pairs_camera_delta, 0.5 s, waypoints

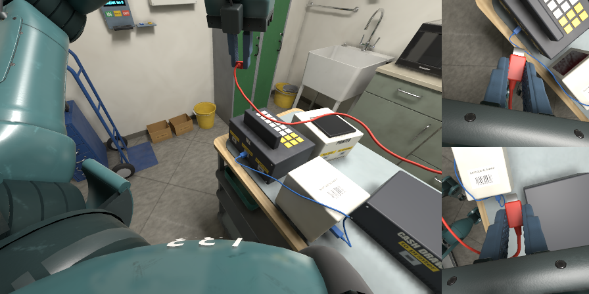R 388 -54 237, -12 53 84, 86 -36 35, 17. L 44 -192 375, 13 51 85, 91 29 -31, 17. Base. Head 30 45. Camera 539, 0 -71 -71

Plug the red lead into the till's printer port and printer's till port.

R: position x=+0 y=+2 z=-4 rotation rx=+0.4 ry=+0.0 rz=+0.0 grip=-8 | L: position x=+0 y=+1 z=-4 rotation rx=+0.3 ry=-0.1 rz=+0.1 grip=-8 | base forward=+0 left=+0 turn_left=+0.0
